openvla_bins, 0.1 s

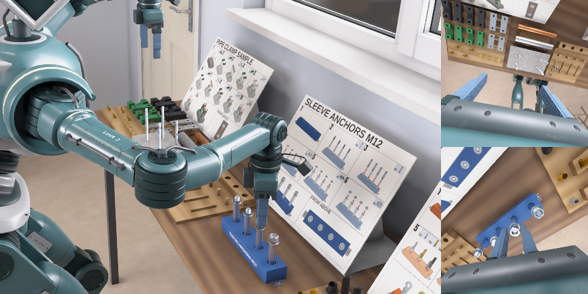R 90 153 1268, -4 91 42, -1 42 -91, 26. L -204 -287 1682, -3 91 42, 40 40 -82, 110. Base. Camera 1547, 4 -91 -42

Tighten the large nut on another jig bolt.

128 128 128 128 127 127 60 128 128 128 128 128 128 255 128 128 128
